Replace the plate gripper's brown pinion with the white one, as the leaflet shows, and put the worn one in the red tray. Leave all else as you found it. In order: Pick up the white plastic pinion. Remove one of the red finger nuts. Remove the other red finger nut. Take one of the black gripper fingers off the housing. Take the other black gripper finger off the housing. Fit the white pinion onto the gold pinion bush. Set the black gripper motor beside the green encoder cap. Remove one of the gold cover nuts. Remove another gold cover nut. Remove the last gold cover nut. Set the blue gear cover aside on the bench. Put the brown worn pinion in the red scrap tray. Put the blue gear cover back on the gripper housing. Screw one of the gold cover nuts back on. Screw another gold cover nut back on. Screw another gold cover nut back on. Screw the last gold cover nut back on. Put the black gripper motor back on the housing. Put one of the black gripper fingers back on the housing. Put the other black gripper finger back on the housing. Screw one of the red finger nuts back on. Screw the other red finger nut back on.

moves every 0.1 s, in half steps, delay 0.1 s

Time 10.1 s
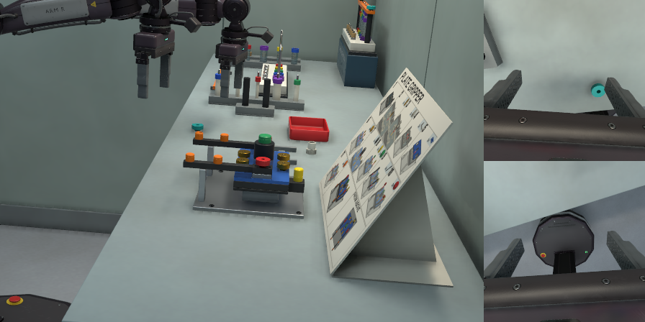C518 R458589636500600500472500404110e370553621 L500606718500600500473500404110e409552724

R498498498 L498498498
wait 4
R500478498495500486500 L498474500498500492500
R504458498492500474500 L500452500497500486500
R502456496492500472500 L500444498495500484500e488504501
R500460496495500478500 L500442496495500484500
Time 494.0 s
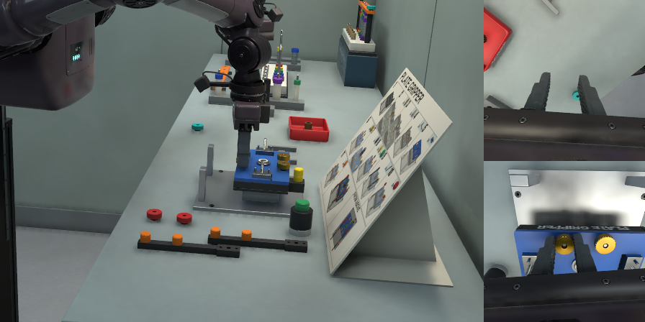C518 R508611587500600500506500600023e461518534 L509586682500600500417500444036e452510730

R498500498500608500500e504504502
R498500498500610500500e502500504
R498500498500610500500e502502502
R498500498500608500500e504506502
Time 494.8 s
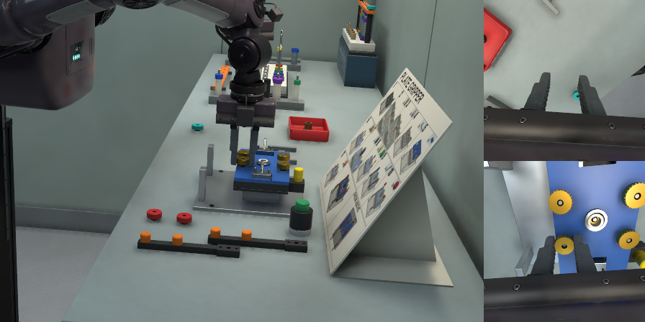C518 R508611587500600500599500484023e461519533 L509586683500600500417500444036e452510730

R498500498500610500500e504500506
R498500498500610500500
R498500498500610500500e504504502
R496500498500610500500
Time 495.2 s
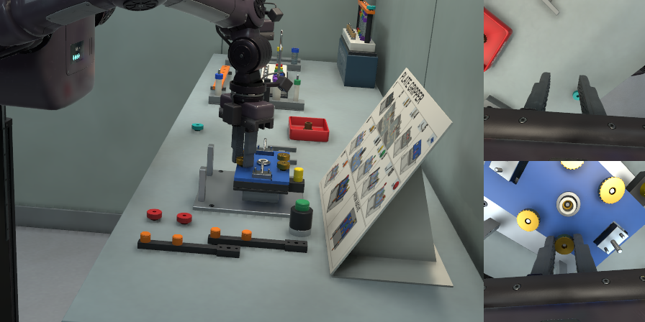C518 R508611587500600500554500416023e461519533 L509586683500600500417500444036e452510730

R496500500500584500500e506512502
R496500500500538500500
R496500500500508500500
hold
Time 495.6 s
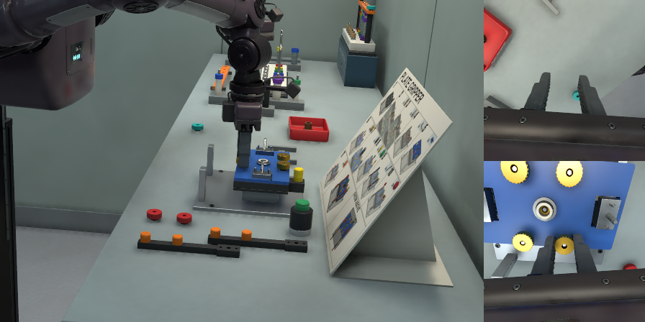C518 R508611587500600500509500400023e461520533 L509586682500600500417500444036e452510730

R496500498500500500500
R496500498500500500515
R496500498500500500510
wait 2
R498498500500476500500
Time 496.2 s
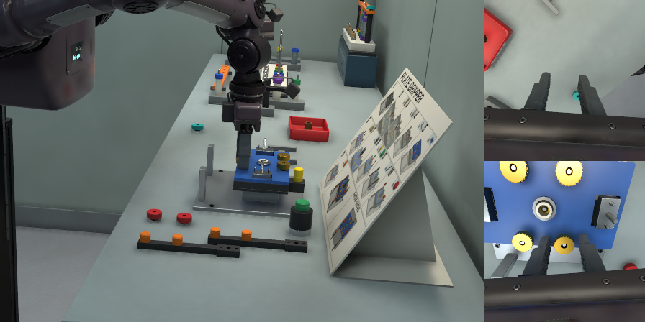C518 R507611587500600500509500400038e461520533 L509586683500600500417500444036e452510730

R498498500500430500500
R498498498500400500500e497476516
R498498498500392500500
R498498500500392498500
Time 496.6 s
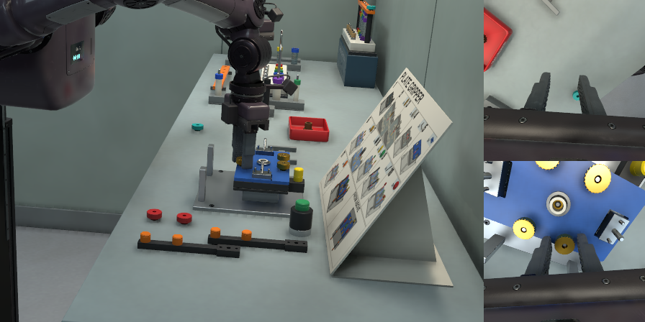C518 R507611587500600500551500414033e460517534 L509586683500600500417500444036e452510730

R498500500500392500500e497478516
R498500498500392500500
R498498498500392500500e495474520
R496498498500392500500
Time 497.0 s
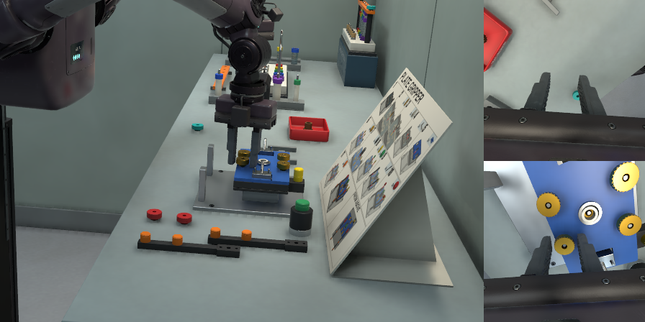C518 R508611587500600500598500480033e459512537 L509586683500600500417500444036e452510730

R498498498500392500500
R498498498500390500500e499492510
R498498498500390500500e502502502
R498500498502392500500
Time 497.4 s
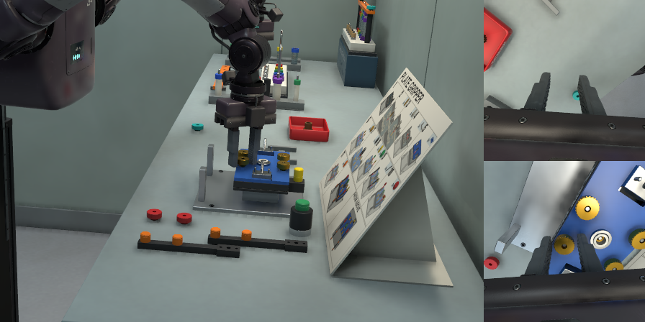C518 R508611587500600499580501560033e458508540 L509586683500600500417500444036e452510730

R498500498502392500500e502504500
R496498500500392500500e504506498
R498498500500392500500e504502502
R498498500500390500500e504504502
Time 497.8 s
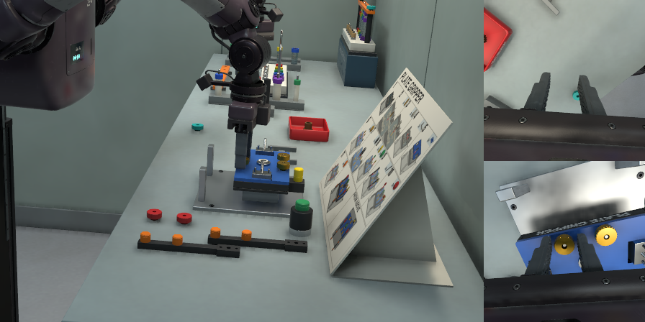C518 R508611587500600500510500599033e458508540 L509586683500600500417500444036e452510730

R498500498500390500500
R498500498500392500500e502502500
R498498498500392500500e502506498
R496498498502392500500e502502500
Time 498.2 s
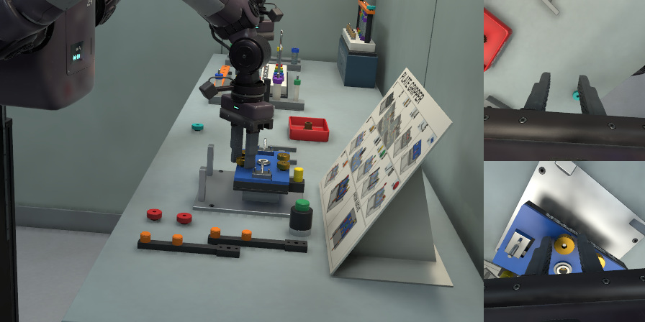C518 R508611587500600499433500574033e458508540 L509586683500600500417500444036e452510730

R496498498502392500500e502504500
R498498498500392500500e502500504
R498500500500390500500e504504504
R498498500500390500500
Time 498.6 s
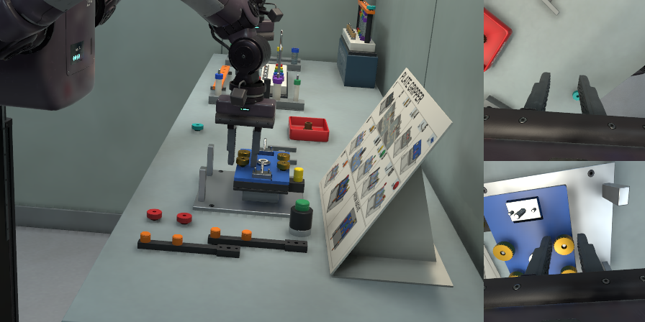C518 R508611587500600500400500501033e458508540 L509586682500600500417500444036e452510730

R498500498500392500500
R498498498500416500500
R496498500500460500500
hold
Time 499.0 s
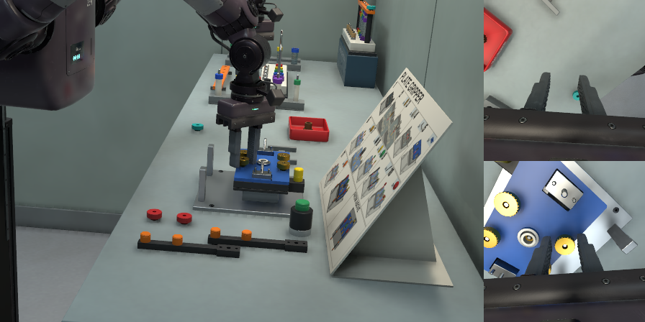C518 R508611587500600500428500431033e457505542 L509586683500600500417500444036e452510730

hold
hold
R498500498500500500467
hold
hold
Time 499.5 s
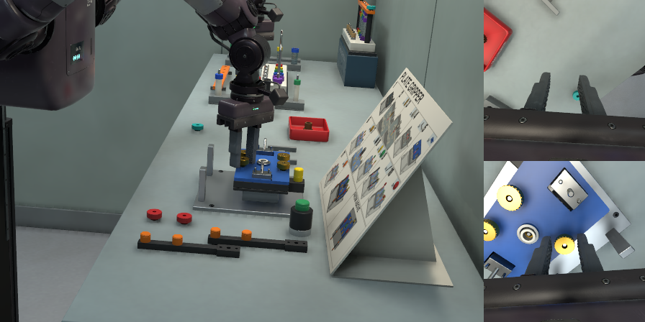C518 R508611587500600500431500428033e456504543 L509586683500600500417500444036e452510730

hold
hold
hold
R498498500500526498500
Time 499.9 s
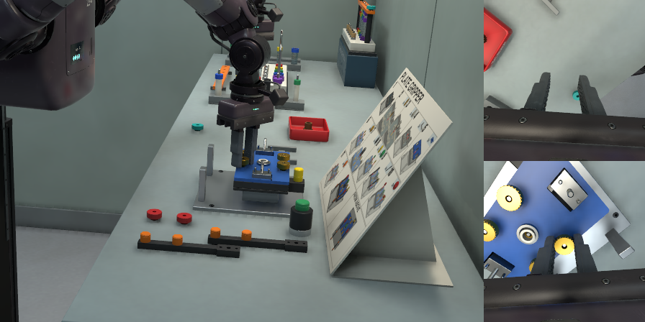C518 R508611587500600500431499428024e457504543 L509586683500600500417500444036e452510730

R498498500502570498500
R498498500502598500500
R498498500502608500500
R498498500500610498500
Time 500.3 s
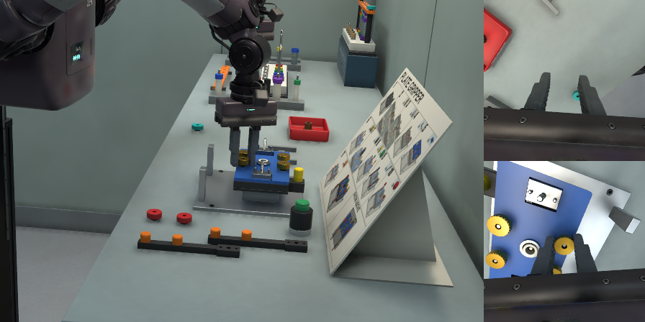C518 R508611587500600500403500475024e458508540 L509586682500600500417500444036e452510730

R498498500500610498500
R498498500502608500500
R498498500500608498500
R498498500500610498500e507522490
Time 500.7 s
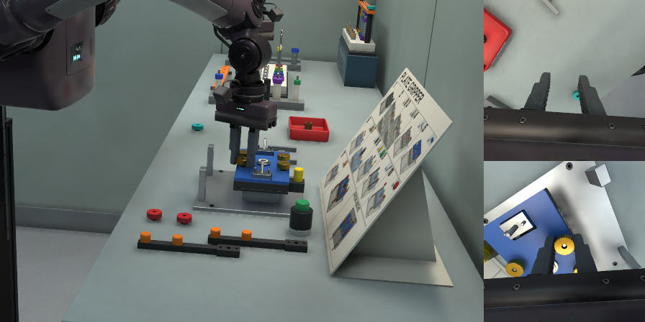C518 R508611587500600500417500556024e460514536 L509586683500600500417500444036e452510730

R498498500500610500500
R498498500500610500500
R498498500500608498500e502506498
R498498500500608498500e500498502
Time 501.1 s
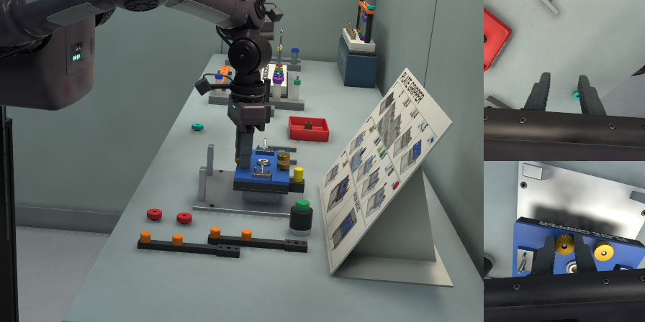C518 R508611587500600500486500599024e461519533 L509586682500600500417500444036e452510730

R498498500500610500500e500496504
R498498500500610500500
R498498500500608500500e502502502
R498498500500608500500e502500502
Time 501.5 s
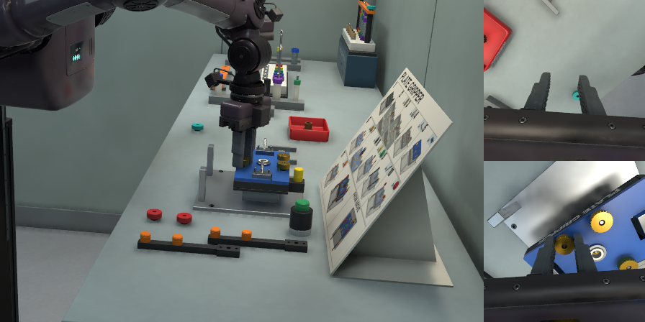C518 R508611587500600500564500577024e461519533 L509586682500600500417500444036e452510730

R498498500500608500500e502496504
R498498500500610500500e502500502
R498498500500610500500e502500504
R498498500500610500500e502502502
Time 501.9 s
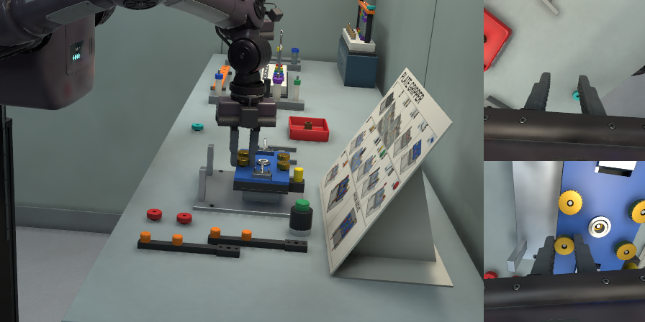C518 R508611587500600500600500504024e461519533 L509586682500600500417500444036e452510730

R498498500500608500500e502502502
R498498500500608500500e502502502
R498498500500610500500e502502502
R498498500500610500500e502502502
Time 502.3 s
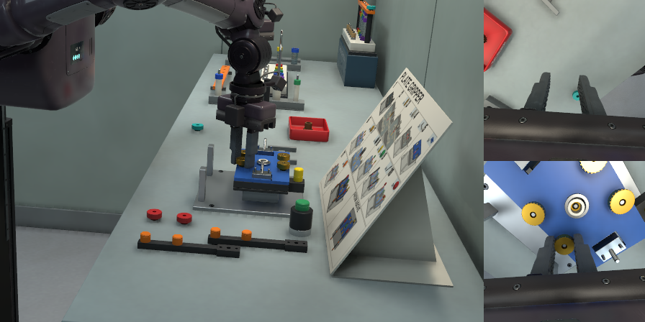C518 R508611587500600500570500429024e461519533 L509586682500600500417500444036e452510730

R498498500500608500500
R498498500500582500500e504514496
R498498500500540500500
hold
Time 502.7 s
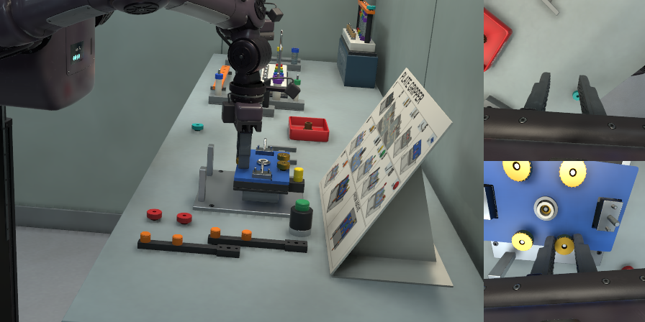C518 R508611587500600500510500400024e461520533 L509586682500600500417500444036e452510730

hold
R498498500500498500514
R498498500500498500509
hold
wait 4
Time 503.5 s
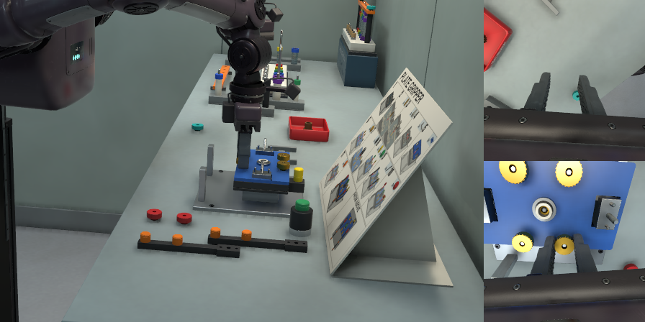C518 R508611587500600500508500400024e461521533 L509586682500600500417500444036e452510730

R496500498
R496500498500492500500
R496500498500454500500
R496498498500414500500e497480512
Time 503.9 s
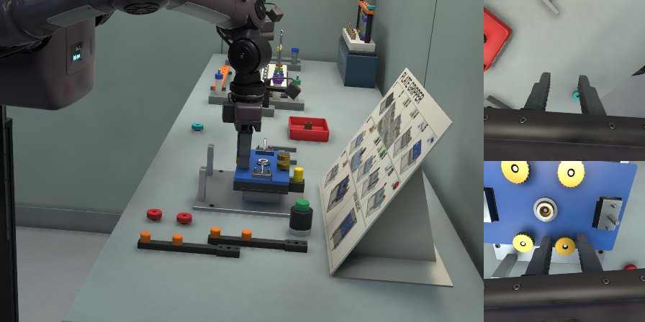C518 R508611587500600500511500401033e461521533 L509586683500600500417500444036e452510730

R496498498500396500500
R498498498500392500500
R498500498500390500500e497476516
R498498498500390498500
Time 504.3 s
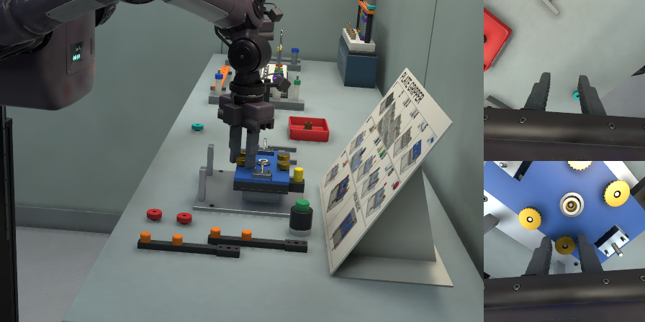C518 R507611587500600500575500434033e460516535 L509586683500600500417500444036e452510730

R498498498500392498500
R498500500500392500500e495476520
R498498500500390500500
R498498498500390500500
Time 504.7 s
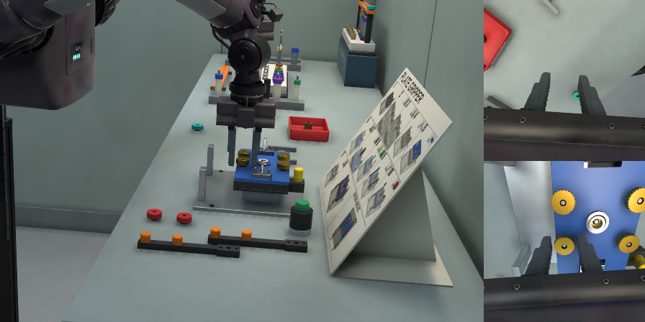C518 R508611587500600500599500511033e459510538 L509586682500600500417500444036e452510730

R496498498500392500500e499494508
R496498498500392500500e504506498
R498500498500392500500
R498500498502392500500e502502504
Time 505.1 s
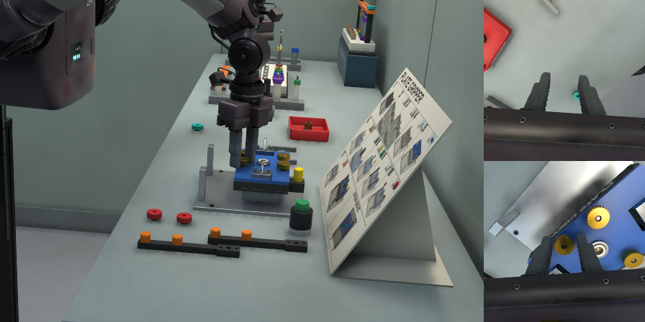C518 R507611587500600500558500581033e458508540 L509586683500600500417500444036e452510730

R498498500500392500500e502508498
R498498498500392500500
R498498498500390500500e504502502
R496498500500390500500
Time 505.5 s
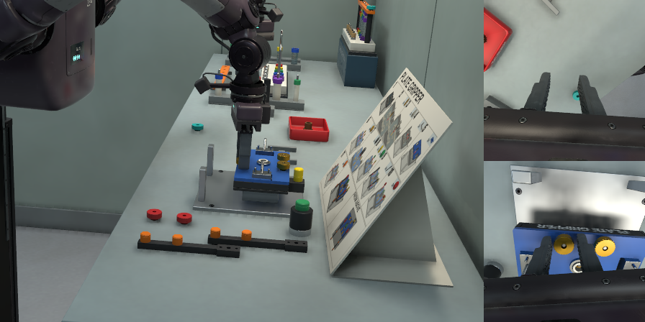C518 R508611587500600500479500598033e458507540 L509586683500600500417500444036e452510730

R496500498502392500500e502504500
R498500498502392500500e504508496
R498500498500392500500e504504502
R498498498500390498500e504504502
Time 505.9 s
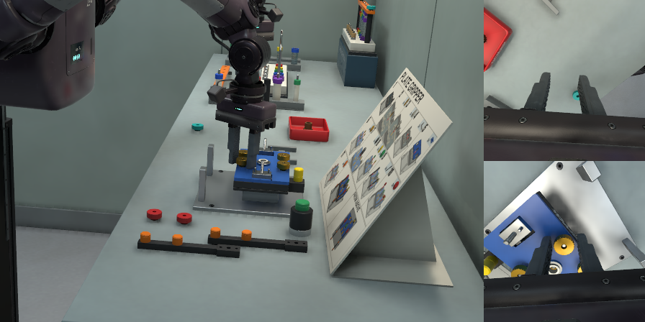C518 R508611587500600500414500550033e458508540 L509586683500600500417500444036e452510730

R496498500500390500500e502502502
R496498500500392500500e504502504
R498500498500392500500
R498500498500398500500
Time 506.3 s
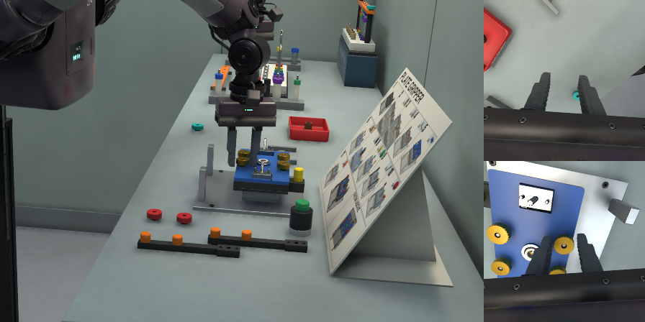C518 R507611587500600500405500469033e458508540 L509586683500600500417500444036e452510730

R498498498500436500500
hold
hold
hold
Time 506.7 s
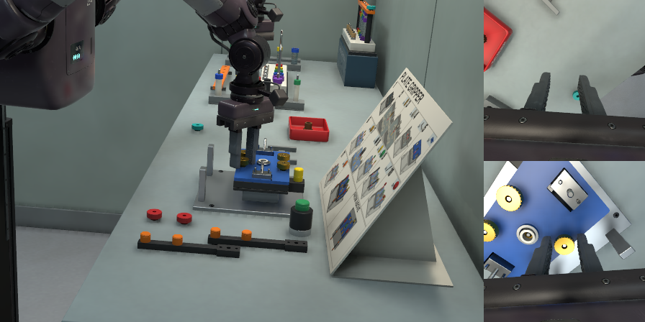C518 R508611587500600500430500428033e457505542 L509586683500600500417500444036e452510730

R498498500500500500467
hold
hold
R496500498
hold
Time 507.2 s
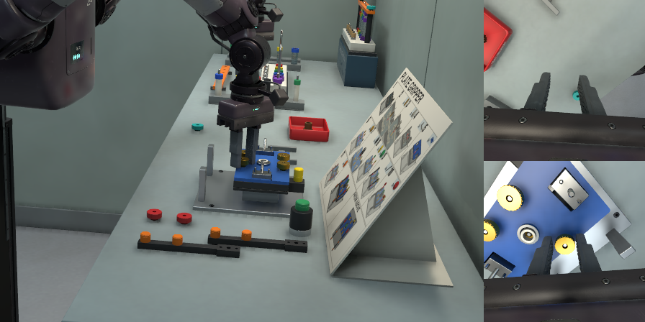C518 R508611587500600499430499428025e457505542 L509586683500600500417500444036e452510730

hold
R498500498502526498500
R498498500502570498500
R498498500500598500500
